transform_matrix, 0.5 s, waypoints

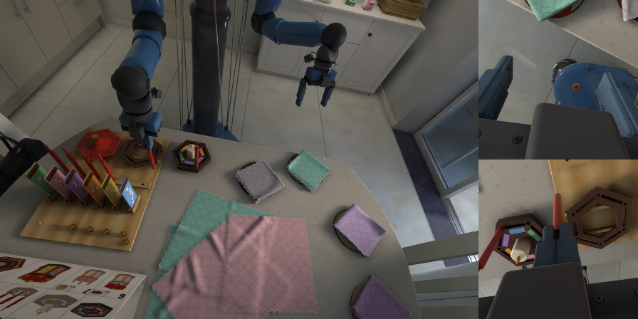R 503 -241 192, 0 -1 -100, -28 -96 1, 5. L 365 340 243, 26 0 -97, 0 -100 0, 94. Base. Camera 965 -120 768, -55 22 -81, 16 98 15
right matrix: 0.960 -0.281 -0.002 0.503 -0.281 -0.960 -0.010 -0.241 0.001 0.010 -1.000 0.192; gripper: 0.005
left matrix: 0.966 -0.003 0.260 0.365 -0.004 -1.000 0.002 0.340 0.259 -0.003 -0.966 0.243; gripper: 0.094
base: 0.000 0.000 0.000

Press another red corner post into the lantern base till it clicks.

right matrix: 0.940 -0.342 -0.004 0.451 -0.342 -0.940 -0.003 -0.073 -0.003 0.004 -1.000 0.214; gripper: 0.000
left matrix: 0.966 -0.003 0.260 0.365 -0.004 -1.000 0.001 0.340 0.260 -0.002 -0.966 0.243
